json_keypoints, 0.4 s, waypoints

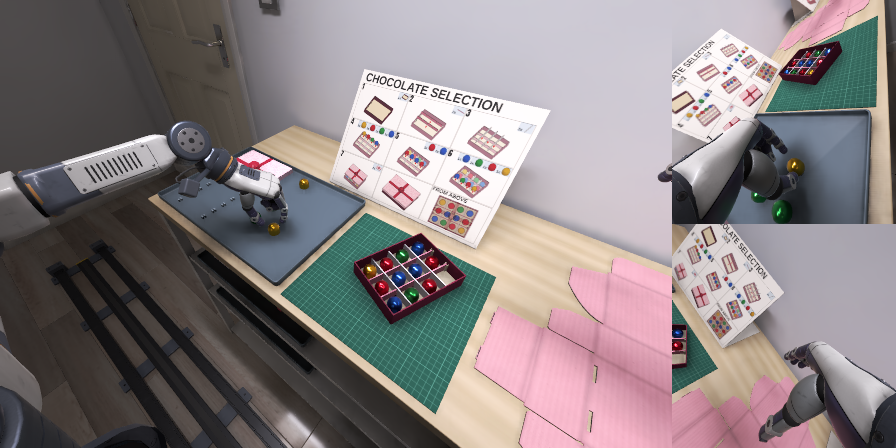R 476 -319 272, 0 0 -100, 100 0 0, 96, tips 15 -12 123, 21 106 124, 4 106 125, -13 107 122, -28 104 102. L 531 283 44, 4 -8 -100, -36 93 -9, 18, tips 15 -24 124, 15 -71 126, 6 -43 74, -10 -40 66, -22 -38 59. Base. Head 15 44. Camera 129 22 477, 69 19 -70, 26 -96 0
{"right": {"points": [476.5, -318.7, 392.0, 418.5, -318.6, 272.0, 534.5, -318.6, 272.0], "thumb": [15.0, -12.0, 123.1], "index": [21.1, 105.6, 124.2], "middle": [4.0, 106.3, 125.3], "ring": [-12.5, 106.7, 121.6], "little": [-28.1, 104.4, 102.2]}, "left": {"points": [527.1, 293.3, 163.6, 524.4, 301.1, 42.3, 538.2, 265.5, 45.8], "thumb": [15.1, -23.5, 124.3], "index": [15.0, -70.5, 125.8], "middle": [6.3, -43.2, 73.6], "ring": [-10.0, -40.0, 66.3], "little": [-21.5, -38.5, 59.2]}, "base": [0.0, 0.0, 0.000], "head": [0.268, 0.773]}

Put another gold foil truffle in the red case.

{"right": {"points": [476.4, -318.6, 391.8, 418.4, -318.5, 271.8, 534.4, -318.6, 271.8]}, "left": {"points": [526.6, 293.1, 146.2, 524.1, 301.1, 25.0, 538.1, 265.3, 28.5], "thumb": [15.7, -23.8, 124.3], "index": [14.9, -70.1, 125.7], "middle": [6.3, -43.6, 73.1], "ring": [-10.1, -39.9, 66.3], "little": [-20.9, -38.7, 58.7]}}
